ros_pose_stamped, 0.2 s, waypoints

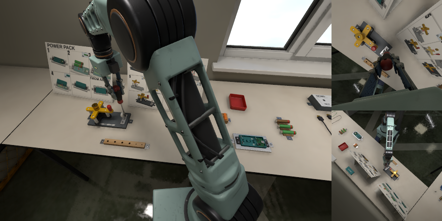R 492 322 990, -1 0 -100, 73 -68 -1, 30. Base. Camera -2 130 1427, 65 -4 -76, -6 -100 0
pose: {position: {x: 0.4922, y: 0.3216, z: 0.9904}, orientation: {x: -0.917, y: -0.398, z: 0.002, w: 0.004}}
gripper: {position: 0.0304}
base: {forward: 0.0000, left: 0.0000, turn_left: 0.000}

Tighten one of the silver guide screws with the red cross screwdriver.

pose: {position: {x: 0.4920, y: 0.3220, z: 0.9926}, orientation: {x: -0.684, y: -0.729, z: 0.002, w: 0.005}}
gripper: {position: 0.0015}
base: {forward: 0.0001, left: -0.0004, turn_left: 0.000}
